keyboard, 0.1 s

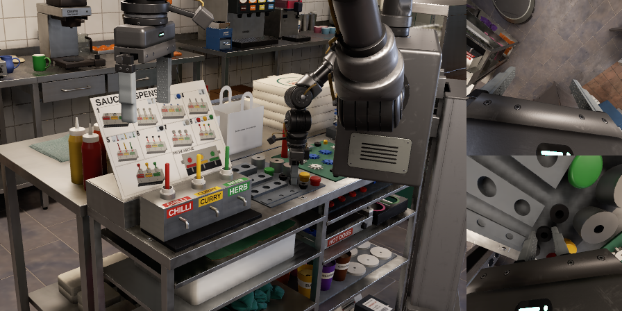R 232 727 1772, 0 100 0, 3 0 100, 30. L -123 223 825, 0 100 0, -30 0 -95, 110. Base. Camera 746, 1 34 94, 100 -3 0

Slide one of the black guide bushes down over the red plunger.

R> r10 s1 x5
